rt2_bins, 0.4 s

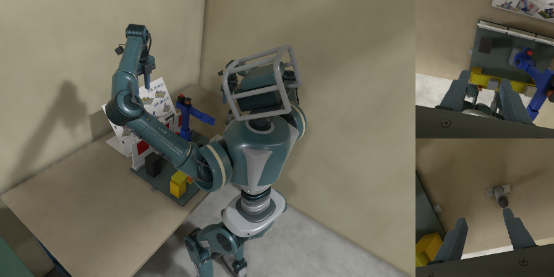R 519 -349 199, 0 0 -100, 24 -97 0, 52. L 441 230 488, 0 0 -100, 25 -97 0, 44. Base. Camera -382 635 1029, 55 -52 -65, -63 -77 9

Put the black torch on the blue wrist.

0 124 100 94 128 128 128 135 128 128 128 128 128 128 152 128 128 128
